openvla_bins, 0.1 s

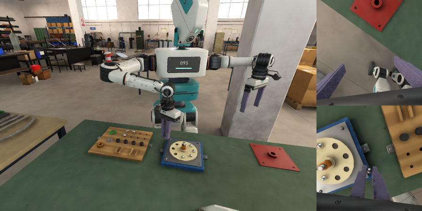R 41 161 800, -2 90 43, -75 -30 59, 15. L 517 9 852, 0 90 43, -85 23 -47, 128. Base. Camera 539, 1 -90 -43

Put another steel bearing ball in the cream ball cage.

146 129 124 128 128 128 26 128 128 128 128 128 128 255 128 128 128
